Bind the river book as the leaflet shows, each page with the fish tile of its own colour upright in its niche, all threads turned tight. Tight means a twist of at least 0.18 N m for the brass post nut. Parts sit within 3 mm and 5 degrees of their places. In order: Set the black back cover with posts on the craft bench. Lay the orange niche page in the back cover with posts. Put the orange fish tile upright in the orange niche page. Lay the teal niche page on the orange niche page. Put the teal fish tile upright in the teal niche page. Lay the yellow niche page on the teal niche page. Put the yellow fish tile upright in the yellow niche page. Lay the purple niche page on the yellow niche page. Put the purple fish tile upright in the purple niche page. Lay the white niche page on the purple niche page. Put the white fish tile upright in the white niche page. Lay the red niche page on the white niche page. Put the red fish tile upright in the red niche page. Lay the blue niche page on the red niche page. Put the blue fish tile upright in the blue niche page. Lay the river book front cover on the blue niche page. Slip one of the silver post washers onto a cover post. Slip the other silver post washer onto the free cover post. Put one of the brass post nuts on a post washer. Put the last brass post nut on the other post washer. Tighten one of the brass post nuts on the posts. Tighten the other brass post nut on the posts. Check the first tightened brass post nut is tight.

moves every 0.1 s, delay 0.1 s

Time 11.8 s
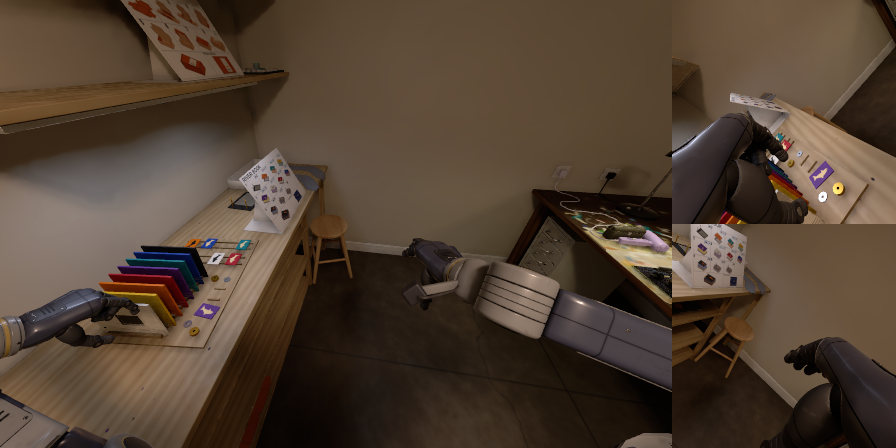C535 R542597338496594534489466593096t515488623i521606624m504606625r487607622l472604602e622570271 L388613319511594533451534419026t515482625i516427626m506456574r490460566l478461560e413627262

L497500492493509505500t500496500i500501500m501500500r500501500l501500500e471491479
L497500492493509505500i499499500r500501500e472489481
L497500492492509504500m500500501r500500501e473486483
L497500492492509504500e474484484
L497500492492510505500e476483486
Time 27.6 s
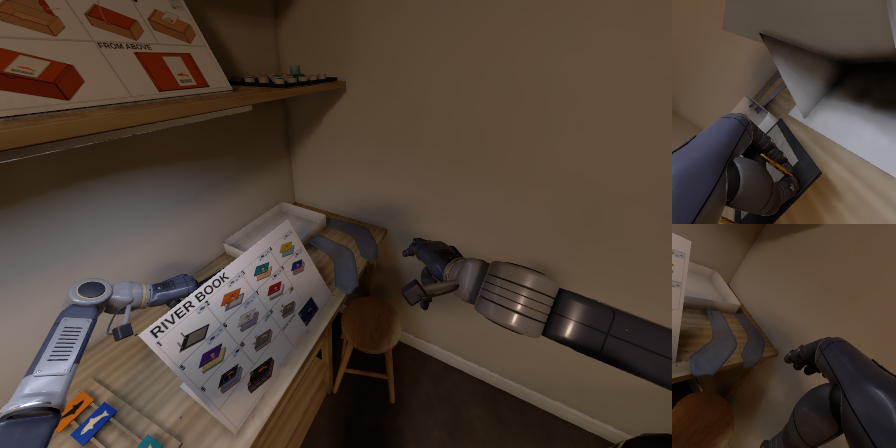C535 R542597338496594534489466593096t515488623i521606624m504606625r487607622l472604602e622570270 L403641353519595524427530439000t516462624i516445625m507455563r490457556l478458551e392613255

L490469492501498499500
L490468492
L490468492501499500500
L491469492501499499500
L491471492
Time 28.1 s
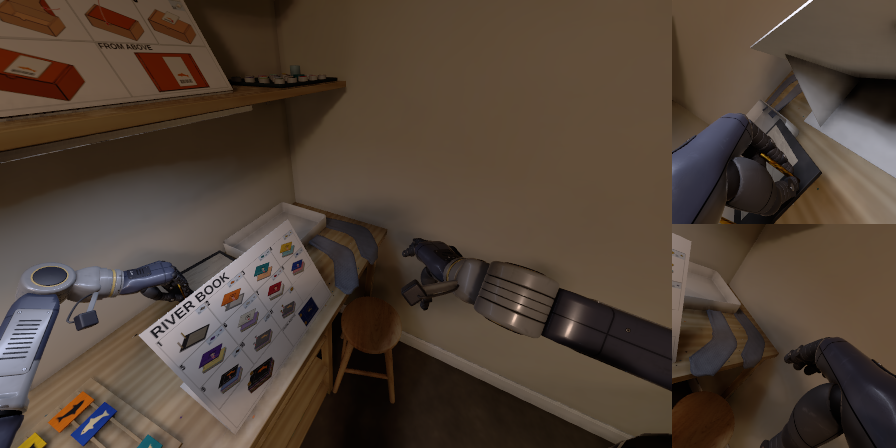C535 R542597338496594534489466593096t515488623i521606624m504606625r487607622l472604602e622570271 L398624349519595526428531438000t516462624i516445625m507455563r490457556l478458551e388608253

L492474494501499500500e491487499
L494478494
L495482495500499500500
L496486496
L498491497
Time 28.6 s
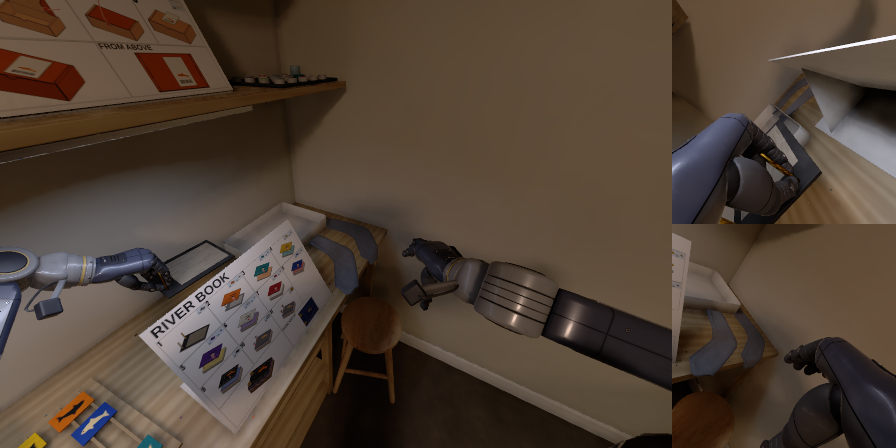C535 R542597338496594534489466593096t515488623i521606624m504606625r487607622l472604602e622570271 L394613347518595526430531436000t516462624i516445625m507455563r490457556l478458551e384603253

hold
hold
hold
B499501500
B495502501
B489505502
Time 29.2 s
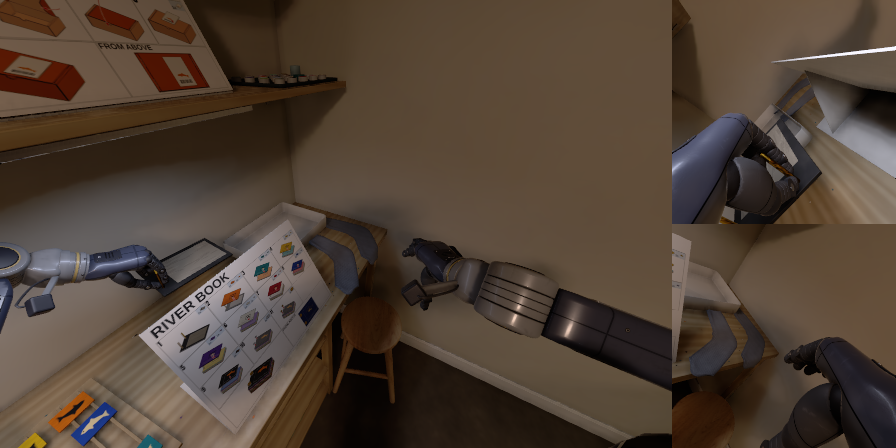C535 R542597338496594534489466593096t515488623i521606624m504606625r487607622l472604602e622570270 L393611346519595526430531436000t516462624i516445625m507455563r490457556l478458551e384602251

B484508502
L499498496 B478511503
B473513504
B468515505
B463517506
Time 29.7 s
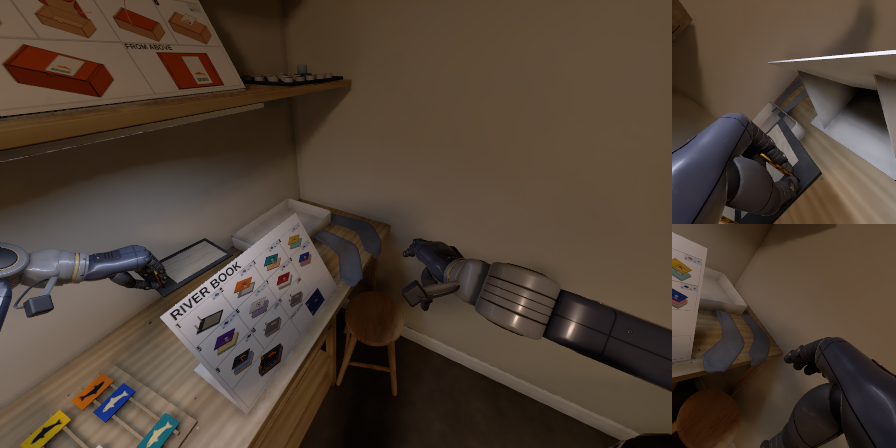C535 R543597338496594534489466593096t515488623i521606624m504606625r487607622l472604602e621570268 L393611346519595526430531436000t516462624i516445625m507455563r490457556l478458551e383602250

B458519507
B454522507
B451524507
B447525508
B444526509
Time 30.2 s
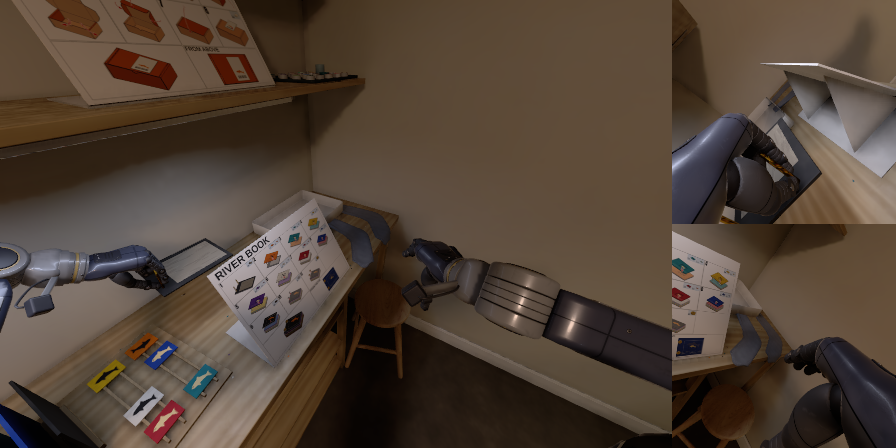C535 R542597338496594534489466593096t515488623i521606624m504606625r487607622l472604602e621570267 L393611346519595526430531436000t516462624i516445625m507455563r490457556l478458551e383602248

B441527509
B439529509
B437530510
B436530510
Lt502491497 B435530510
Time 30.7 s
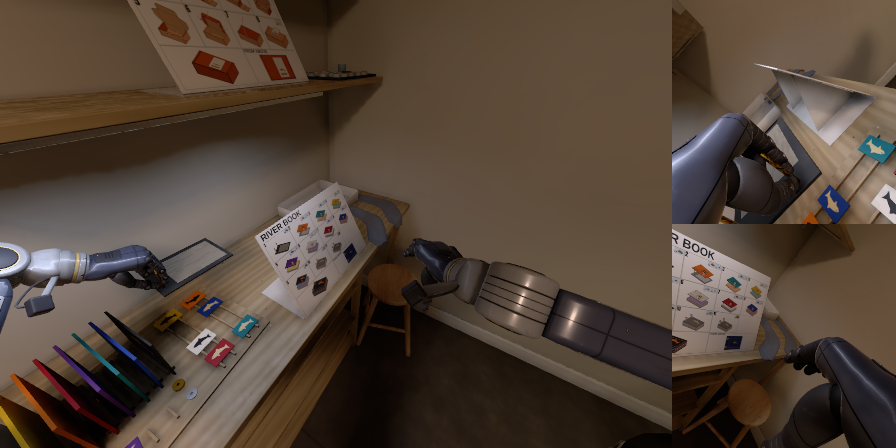C535 R542597338496594534489466593096t515488623i521606624m504606625r487607622l472604602e620570267 L393611346519595526430531436000t515462624i516445625m507455563r490457556l478458551e383602248

B435531510
B435531510
B436530510
B437529510
B438529510
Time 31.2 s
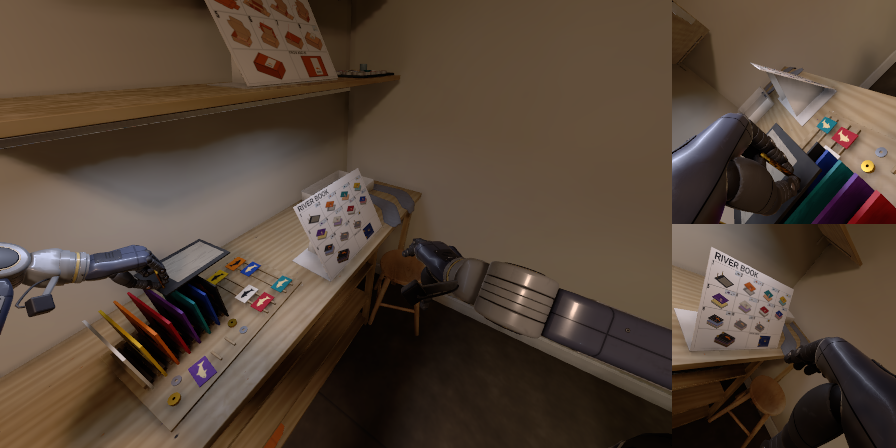C535 R543597338496594534489466593096t515488623i521606624m504606625r487607622l472604602e621570268 L393612346519595526430531436000t517462624i516445625m507455563r490457556l478458551e383602249

B440528509
B443527508
Lt499492497 B446526508
B449524508
B453522508
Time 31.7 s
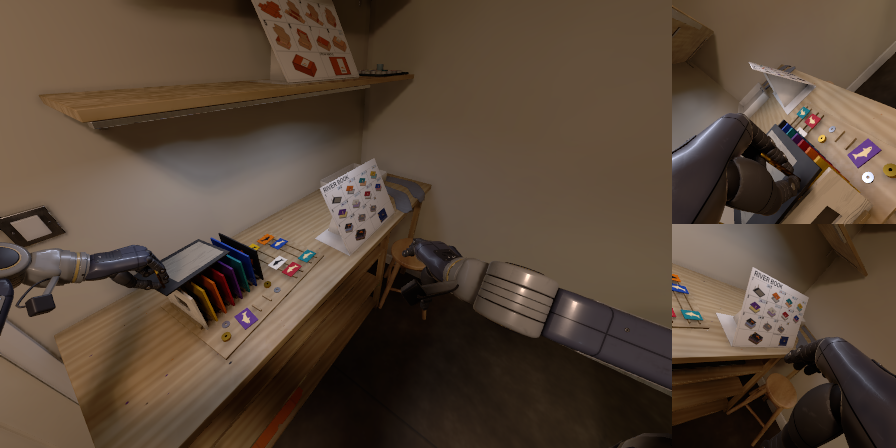C535 R543597338496594534489466593096t515488623i521606624m504606625r487607622l472604602e621570269 L393611347519595526430531436000t517462623i516445625m507455563r490457556l478458551e383602250

B457520507
B462518506
B467516505
B471514504
B476511503
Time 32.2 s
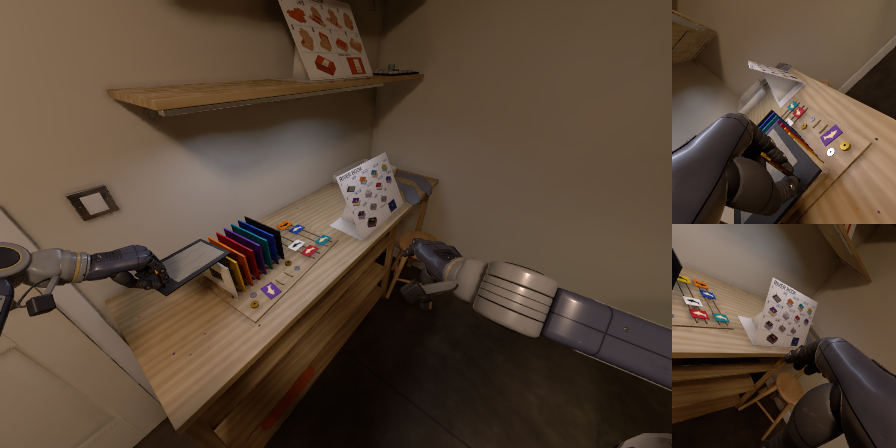C535 R543597339496594534489466593096t515488623i521606624m504606625r487607622l472604602e621570270 L393611347519595526430531436000t516462623i516445625m507455563r490457556l478458551e384602252

B482509503
B488506502
B493503501
hold
hold
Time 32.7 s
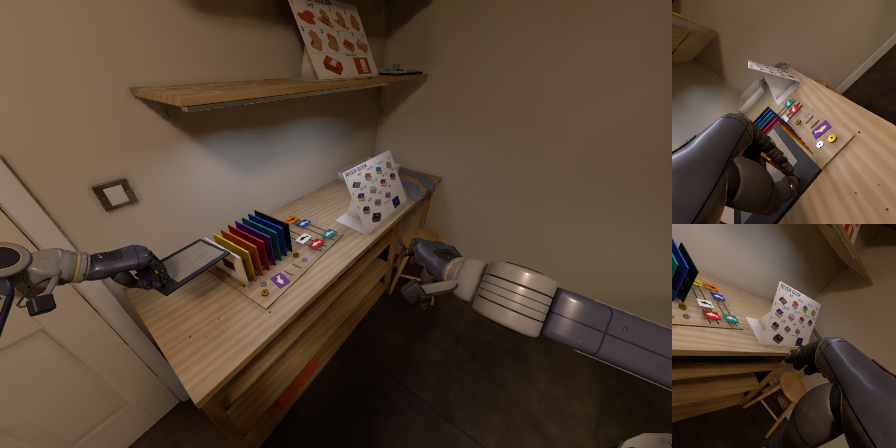C535 R543597339496594534489466593096t515488623i521606624m504606625r487607622l472604602e622570271 L393612347519595526430531436000t516462623i516445625m507455563r490457556l478458551e384602253

hold
hold
hold
L502503494501501500500
L505509491501502500500
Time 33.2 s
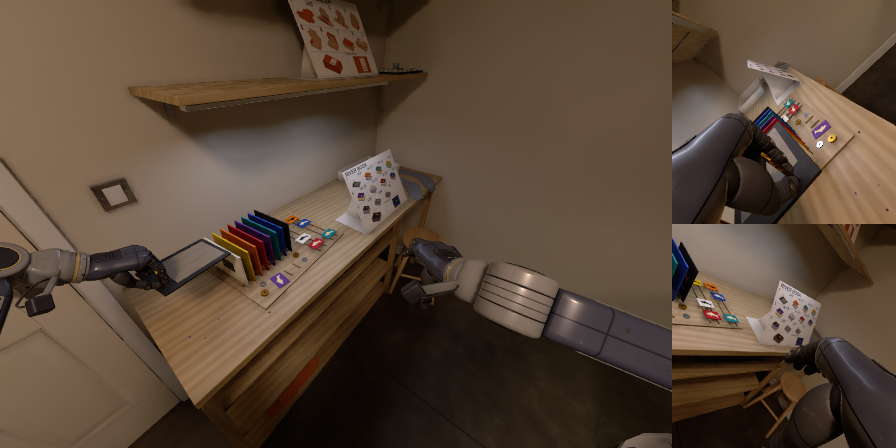C535 R542597338496594534489466593096t515488623i521606624m504606625r487607622l472604602e622570271 L393612346519595526429531436000t516462623i516445625m507455563r490457556l478458551e384603252

L508513488500503500500
L509516485500504500500i502510496
L510520481501505500500
L511523478501505500500
L512525476500505500500
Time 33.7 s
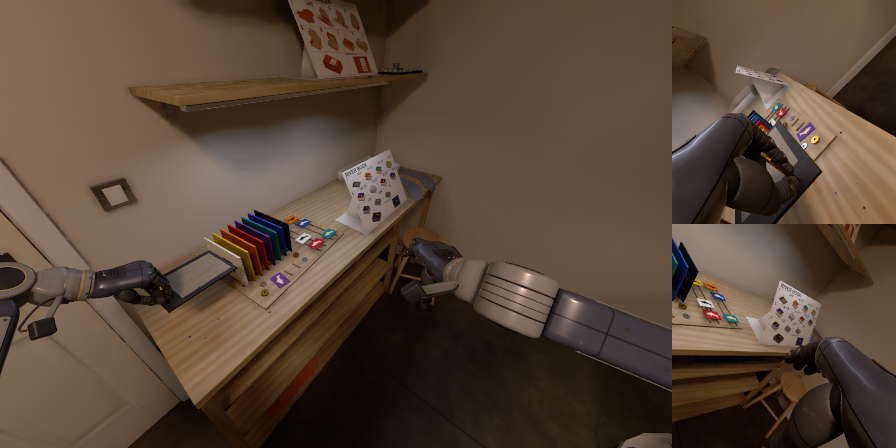C535 R542597338496594534489466593096t515488623i521606624m504606625r487607622l472604602e622570270 L398621338520595525425532442000t516462623i517445625m507455563r490457556l478458551e388612245

L513527476500506500500e511517482
L513529476501507500500e512516482
L513529476501506500500
L512529477500506500500
L512528479500506500500
